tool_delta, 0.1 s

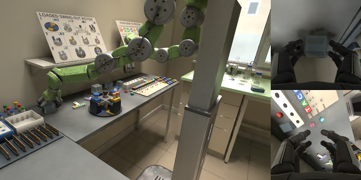R -33 340 1300, 0 100 -2, 42 -2 -91, 28, tips 19 -22 146, 18 22 147, -18 22 147, -18 -21 147. L -492 491 924, -39 87 31, -63 -1 -78, 71, tips 18 44 146, 18 -44 146, -18 -44 146, -18 44 146. Base. Camera 527, 2 35 94, 100 -7 0

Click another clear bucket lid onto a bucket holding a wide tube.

R500500500500500500499t500500500i500499500m500500500r500500500 L500500500500500500493t500494500i500506500m500506500r500494500 B500500500
